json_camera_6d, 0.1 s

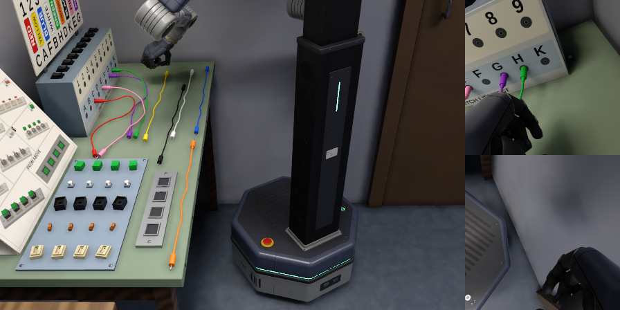R 418 -227 1723, 27 95 14, -39 -2 92, 9, tips 18 30 107, 17 65 108, 6 43 74, -10 40 66, -21 39 60. L -279 -324 1670, -2 66 75, 97 -17 17, 10, tips 17 -29 106, 18 -65 107, 6 -44 74, -10 -40 66, -21 -39 60. Base. Camera 1531, -4 -81 -58
{"right": {"position": [0.418, -0.227, 1.723], "rotation": [-0.879, 0.305, -0.366, -0.391, -0.023, 0.920], "gripper": 0.009, "thumb": [0.018, 0.030, 0.107], "index": [0.017, 0.065, 0.108], "middle": [0.006, 0.043, 0.074], "ring": [-0.010, 0.040, 0.066], "little": [-0.021, 0.039, 0.060]}, "left": {"position": [-0.279, -0.324, 1.670], "rotation": [-0.237, -0.729, 0.643, 0.971, -0.166, 0.170], "gripper": 0.010, "thumb": [0.017, -0.029, 0.106], "index": [0.018, -0.065, 0.107], "middle": [0.006, -0.044, 0.074], "ring": [-0.010, -0.040, 0.066], "little": [-0.021, -0.039, 0.060]}, "base": [0.000, 0.000, 0.000]}

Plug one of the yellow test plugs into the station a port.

{"right": {"position": [0.418, -0.227, 1.723], "rotation": [-0.879, 0.305, -0.366, -0.391, -0.024, 0.920], "gripper": 0.009, "thumb": [0.017, 0.029, 0.106], "index": [0.018, 0.065, 0.108], "middle": [0.006, 0.043, 0.074], "ring": [-0.010, 0.040, 0.066], "little": [-0.021, 0.039, 0.059]}, "left": {"position": [-0.259, -0.322, 1.679], "rotation": [-0.095, -0.746, 0.659, 0.995, -0.083, 0.050], "gripper": 0.010, "thumb": [0.017, -0.029, 0.106], "index": [0.018, -0.064, 0.107], "middle": [0.006, -0.043, 0.073], "ring": [-0.010, -0.040, 0.066], "little": [-0.021, -0.039, 0.060]}, "base": [0.000, 0.000, 0.000]}
